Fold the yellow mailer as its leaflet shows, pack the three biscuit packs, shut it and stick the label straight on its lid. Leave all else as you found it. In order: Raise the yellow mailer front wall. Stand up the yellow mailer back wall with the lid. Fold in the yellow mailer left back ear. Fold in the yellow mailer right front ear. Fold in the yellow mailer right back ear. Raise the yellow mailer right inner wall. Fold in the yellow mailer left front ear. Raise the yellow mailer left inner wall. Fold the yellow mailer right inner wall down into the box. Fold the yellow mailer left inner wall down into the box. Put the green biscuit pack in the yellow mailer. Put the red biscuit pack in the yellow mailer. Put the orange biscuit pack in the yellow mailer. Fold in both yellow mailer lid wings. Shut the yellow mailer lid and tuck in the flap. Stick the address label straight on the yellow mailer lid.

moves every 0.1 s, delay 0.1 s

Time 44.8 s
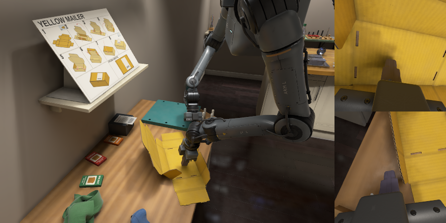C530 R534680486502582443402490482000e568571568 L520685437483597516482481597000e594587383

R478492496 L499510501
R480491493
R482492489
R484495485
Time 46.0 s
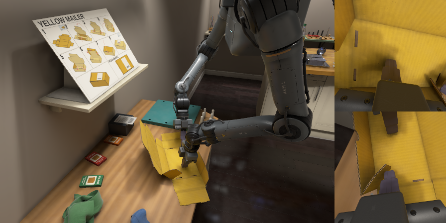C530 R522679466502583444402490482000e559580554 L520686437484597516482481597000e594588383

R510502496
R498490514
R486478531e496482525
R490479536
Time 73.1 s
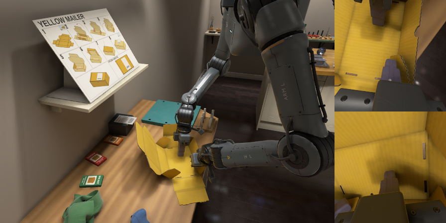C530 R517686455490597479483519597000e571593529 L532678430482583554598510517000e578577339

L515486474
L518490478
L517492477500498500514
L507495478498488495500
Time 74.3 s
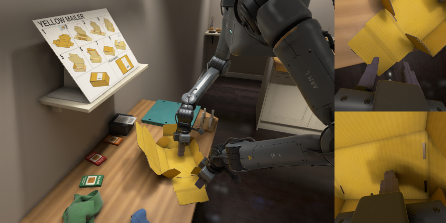C530 R517686455490597480483519597000e571592529 L534672399480594527557489582051e590564329

L489509484495472488505
L490510486495472488500
L492512489496472488500
L492517492496472488500
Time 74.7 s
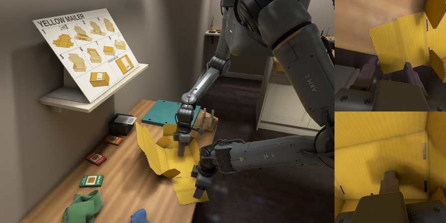C530 R517686455490597480483519597000e571592529 L529676392489598513514488598056e592572339

L493521494496474489500
L495514497497485493500
hold
L500500498
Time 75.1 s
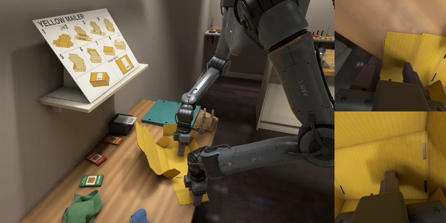C530 R517686455490597480483519597000e571592529 L526683391499600507483493598056e591579349

L501500499500500500500
L500501499
L497505501
L494510503501500501500
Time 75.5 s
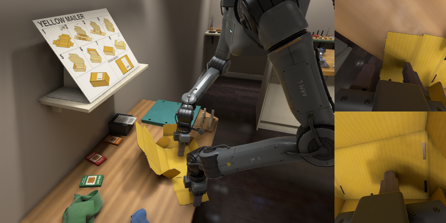C530 R517686455490597480483519597000e571592529 L527683391499600507483493598056e591579349

L495508504
L498504504501500500500
L499502506
L498501509
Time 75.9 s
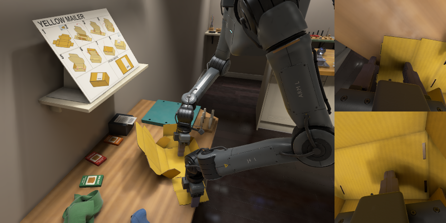C530 R517686455490597480483518597000e571592529 L525686392499600507483492598057e589581351

L498501512
L499499509
L499494508
L499489509
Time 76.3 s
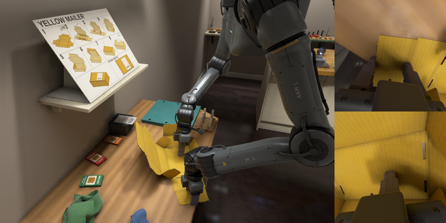C530 R517686455490598480483518597000e571592529 L524686394499600507483493598058e589581352

L500484510501501501500
L500481512501501500500
L500482515500500500500
L501484517500500500500
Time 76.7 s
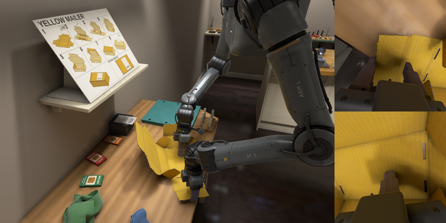C530 R517686455490598480483518597000e571592529 L524678396499600505483495598058e591581352

L501487519499501500500
L499491521498500499500
L496493518498500499500
L497496520498500500500
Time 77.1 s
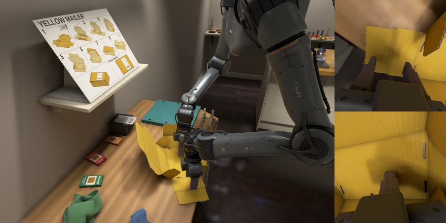C530 R517686455490597480483519597000e571593529 L524673404500600501483499599056e589583355

L496500521
L496503521
L496507521
L497507516501500500510
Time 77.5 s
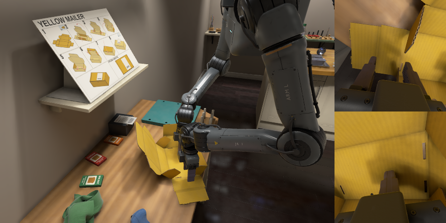C530 R517686455490597480483519597000e571592529 L522674414500600500483500599056e582586357

L500494501502500500500
L503481485504500500520e524492500
L504483473507500501500e536487503
L505491468510500502500e538487508
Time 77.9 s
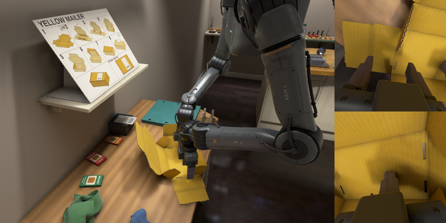C530 R517686455490597480483519597000e571592529 L522670413499600505483495598076e590583358

L506500467511500502500e529489507
L505508470510500502500e516492501
L503516483506500501500
L501520496
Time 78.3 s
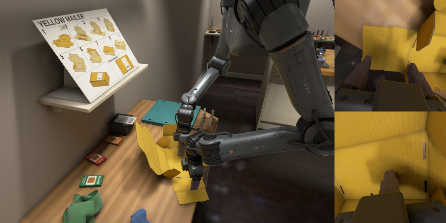C530 R517686455490597480483519597000e571592529 L525671400497598520484480597076e598580359

L499514500
hold
hold
L500500499500500500460
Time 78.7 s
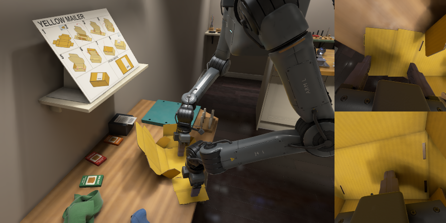C530 R517686455490597480483519597000e571592529 L524676400496598521484479596076e597581359

L500500499500500500460
L500500499500500500460
hold
L500500499500500500460
L500500499499500500460
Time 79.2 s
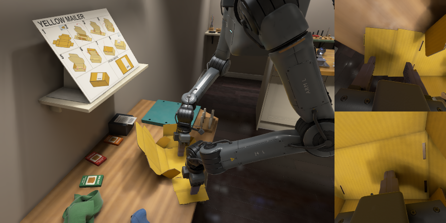C530 R517686455490597480483519597000e571592529 L525676400497598521484479596045e597581359

L500500499499500500462
L500500499500500500500
hold
hold
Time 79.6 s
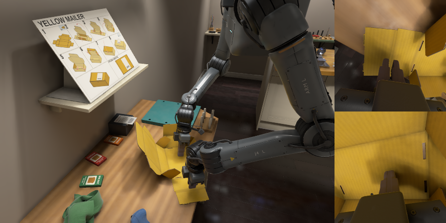C530 R517686455490597480483519597000e571592529 L525676400497598520484479596000e597581359

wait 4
L500499498
hold
hold
hold
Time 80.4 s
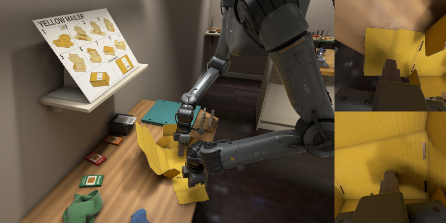C530 R517686455490597480483519597000e571592529 L525676400497598520484479596000e597581359

L500500493498500500538
L500500487496500499540
L500502485496500499540
L499505487496500500540
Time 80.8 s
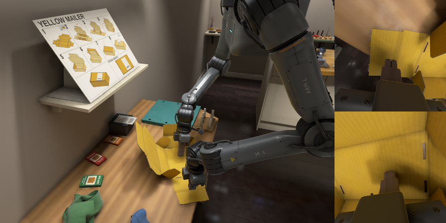C530 R517686455490597480483519597000e571592529 L525676397497599517483483597007e597580358

L500508488496500500540
L501510490497500499527
L501510490498500499500
L500511492498500500500
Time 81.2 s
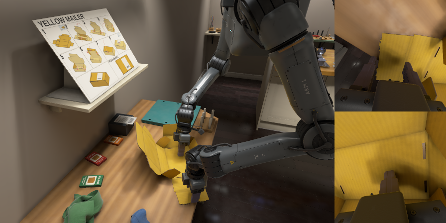C530 R517686455490597480483519597000e571592529 L525680392498599512483488598056e595580356

L500513498
L499513503
L499509504
L499505505
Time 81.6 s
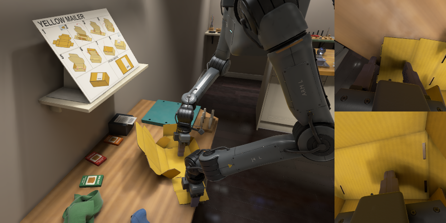C530 R517686455490597480483519597000e571592529 L524686392498599511483489598056e593581356

L499502507
L499501510
L499500511
L499499509
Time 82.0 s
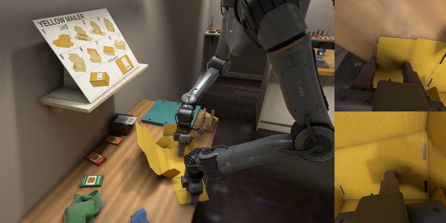C530 R517686455490597480483518597000e571592529 L524686394498600509483491598057e592582357

L499495509
L499491510
L500489511501500500500
L500488512500500500500
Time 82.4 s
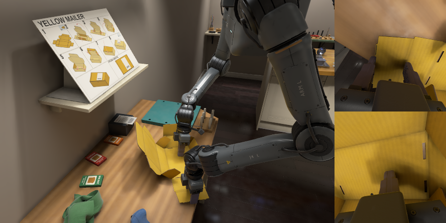C530 R517686455490598480483518597000e571592529 L524683394499600508483492598058e593582357

L500488513500501500500
L500488513501501500500
L500489514501500500500
L500490514500500500500
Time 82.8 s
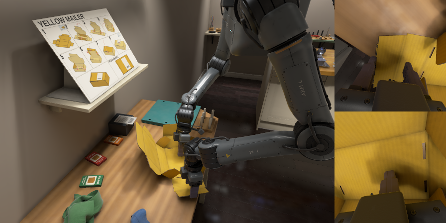C530 R517686455490598480483518597000e571592529 L524677398499600504483496598057e594581357

L500490516499501500500
L500490516498501499500
L499493519498500499500
L497496522498500500500
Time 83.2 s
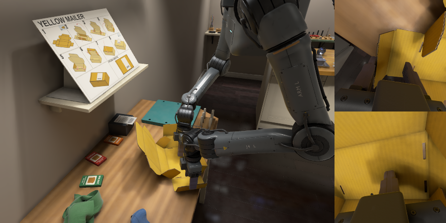C530 R517686455490597480483518597000e571592529 L523673405500600501483499599056e591583357

L496499523
L496503522
L496507521
L497507518501500500510
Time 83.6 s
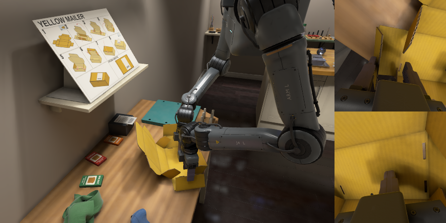C530 R517686455490597480483519597000e571592529 L522674415500600499483501599056e584586359

L499495503503500500500
L502482486505500500520
L505483473507500501500e539487510
L505491468510500502500e539487519
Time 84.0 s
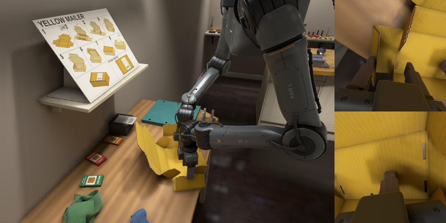C530 R517686455490597480483519597000e571592529 L522670413500600505483495598070e589585361

L505500467511500502500e530491523
L506508471510500502500e516496516
L503516483506500501500e502500504
L501520495
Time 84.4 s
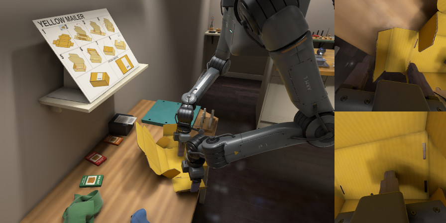C530 R517686455490597480483519597000e571592529 L525672400497598521484479596076e602581369

L499514500
hold
hold
L500500499500500500460
L500500499500500500460
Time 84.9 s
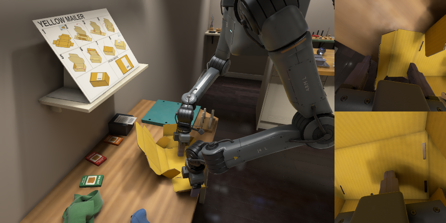C530 R517686455490597480483519597000e571592529 L524676400497598521484479596076e600582368

L499500499499500500460
L499499499499500500460
L500499499500500500460
L500500499500500500460
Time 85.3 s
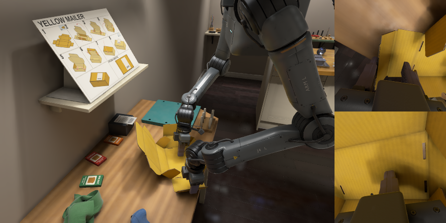C530 R517686455490597480483519597000e571592529 L524676400497598520484480597044e600582368

L500500499500500500464
L500500499
hold
hold
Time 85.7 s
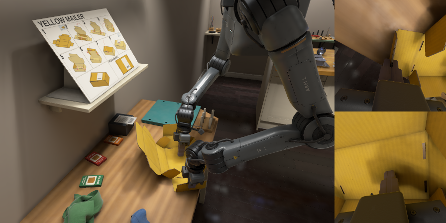C530 R517686455490597480483519597000e571592529 L524676400497598520484479596003e600582368

hold
hold
L499496502494500500500
L498491505488501500500
L498489506487501500500
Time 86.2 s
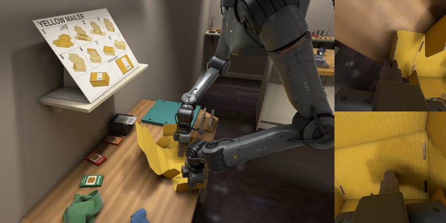C530 R517686455490597480483519597000e571592529 L524675401498599513483486598002e600581365

L498487507489500502500
L498482509493500504500
L498478512498501506500
L497477519500501506500
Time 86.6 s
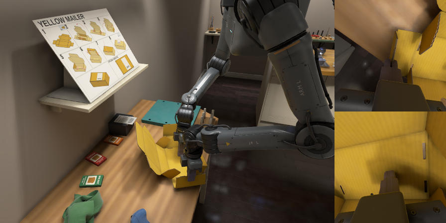C530 R517686455490597480483519597000e571592529 L524669404498600499483501598002e594581357

L496479524500501506500
L495485529501501505500
L495492531501501504500
L495498532
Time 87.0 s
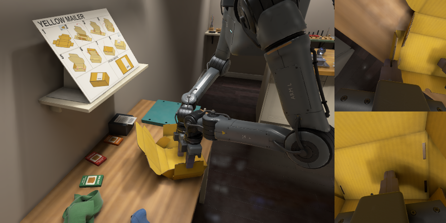C530 R517686455490597480483518597000e571592529 L522659415493600497483502598002e581583350

L496505529
L496509525502501501500
L498510517
L501503496501501501500
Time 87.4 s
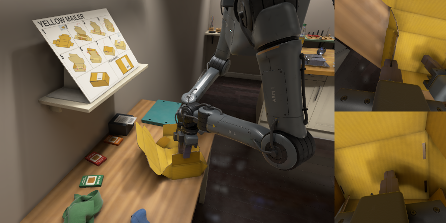C530 R517686455490597480483519597000e571592529 L520660426492600498483501598002e574586354

L505498476501501502500
L508501460
L508508456499500500500
L506511470
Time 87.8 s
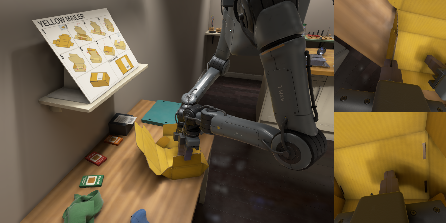C530 R517686455490597480483519597000e571592529 L521659416491600499483499599002e586581349

L502507489
L501503498
hold
hold
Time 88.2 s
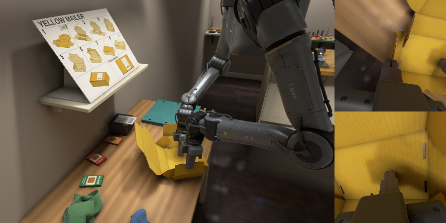C530 R517686455490597480483519597000e571592529 L522661410491600498483500598002e587580348

hold
L500500499500500500500
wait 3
L500500499500500500528
hold
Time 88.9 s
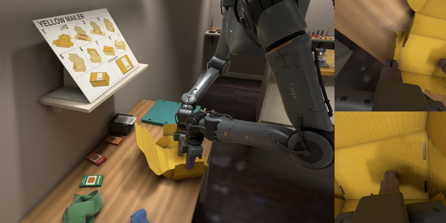C530 R517686455490597480483519597000e571592529 L522661411491600498483500598002e587580348

hold
hold
hold
hold
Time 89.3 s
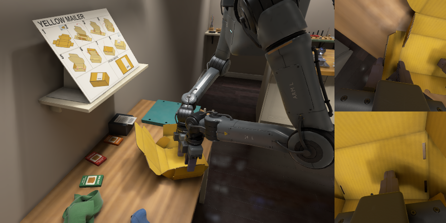C530 R517686455490597480483519597000e571592529 L522661411491600498483500598030e587580349

L500496499
L502486500500501500500
L503479500500501500504
L502478499
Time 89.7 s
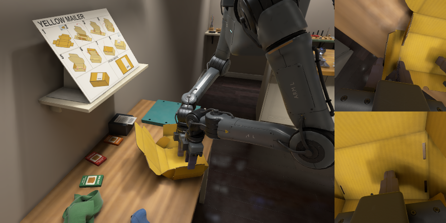C530 R517686455490597480483519597000e571592529 L523657411491600498483500599030e588579348

L500483499500505500510
L499492500499518500500
L498499500498529500507
L497501500498532500500
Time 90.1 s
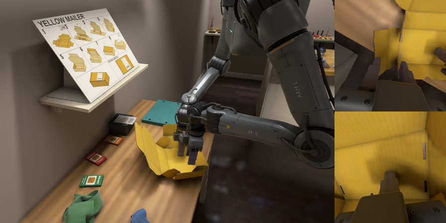C530 R517686455490597480483519597000e571592529 L523651411491600499502501600046e589578347

L497501501498532500507
L497500501498532500500
L496500500499532500510
L497501501499532498500
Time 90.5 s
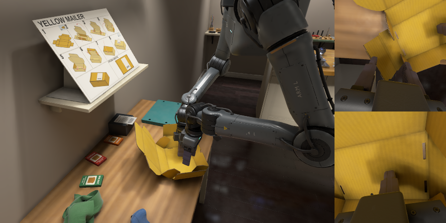C530 R517686455490597480483519597000e571592529 L521651412491600502556504583063e591580351

L496502503498532496513
L495502505498532495500
L494502505499532495512
L493502505499532495500
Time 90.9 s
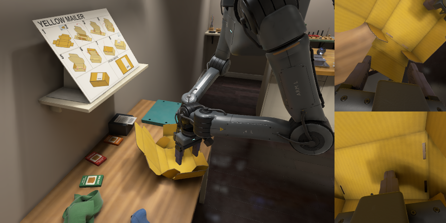C530 R517686455490597480483519597000e571592529 L519652414499600503589500546089e595585370

L490508509498528496505
L482522517499516498500
L479527517499506499500
L488516509
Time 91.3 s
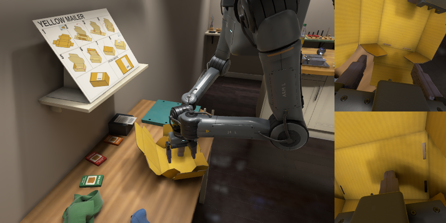C530 R517686455490597480483519597000e571592529 L512660420503600501598497520094e582591375

L497504502500500500500
hold
hold
L502510494501500497500
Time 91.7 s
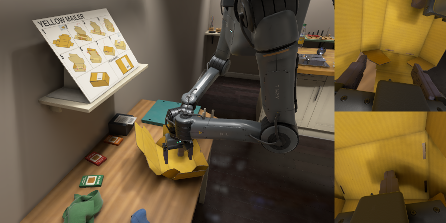C530 R517686455490597480483519597000e571592529 L511661421503600501598497520094e581591375

L503519489501499493500
L502518492502499491500
L502512496502500492500
L509505500501503496500
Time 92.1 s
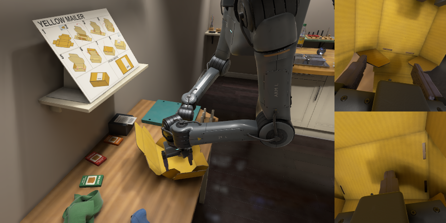C530 R517686455490597480483519597000e571592529 L512668418514599504597485520094e580592385

L518503503499505499500
L524505504499505499500
L525507505501504497500
L525510505501503495500
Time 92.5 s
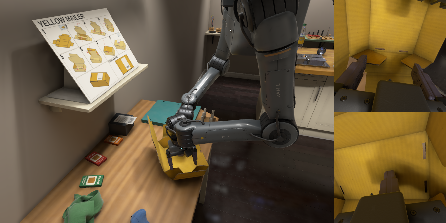C530 R517686455490597480483519597000e571592529 L518667420514599502598486515093e583591381

L522512504500503496500
L513512501500501501500
L504511500500500505485
L497509499500499503500
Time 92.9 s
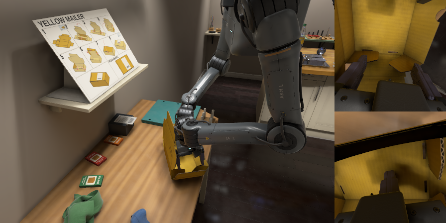C530 R517686455490597480483519597000e571592529 L526670422512599501598488513092e584590373

L494508499500498500470
L495509499500498501500
L496509499500498503480
L496510500500498506500
